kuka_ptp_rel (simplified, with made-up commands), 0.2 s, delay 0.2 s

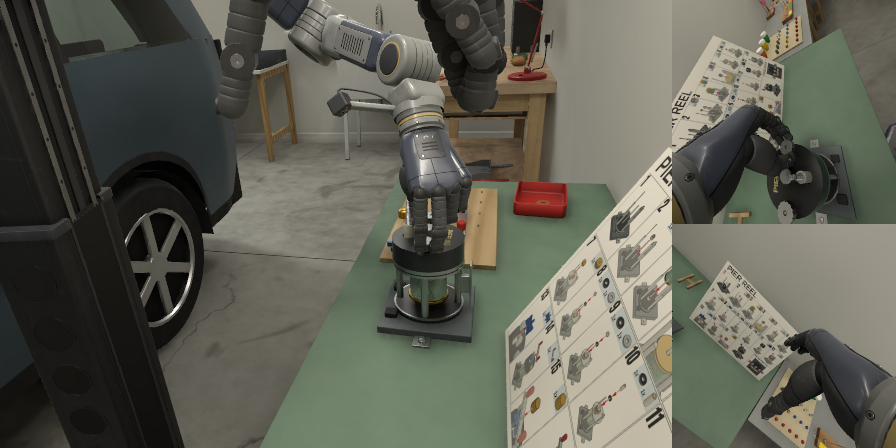R joints 93 49 -53 120 60 -100 1, 369 -393 1248, 0 0 -100, 100 0 0, 96, tips 15 -12 123, 21 106 124, 4 106 125, -13 107 122, -28 104 102. L joints 23 47 -90 78 64 -47 -28, 430 -60 993, 0 0 -100, -20 98 0, 16, tips 15 -30 124, 24 -61 126, 6 -62 126, -10 -42 57, -22 -41 51. Torso joints 817. Base. Camera 387 -644 1288, -11 90 -42, 99 8 -8

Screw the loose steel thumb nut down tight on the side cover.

L: PTP_REL {A1 -9.68, A2 3.46, A3 4.84, A4 -13.45, A5 10.01, A6 -13.31, A7 -26.38}
L: GRIP(1.4)
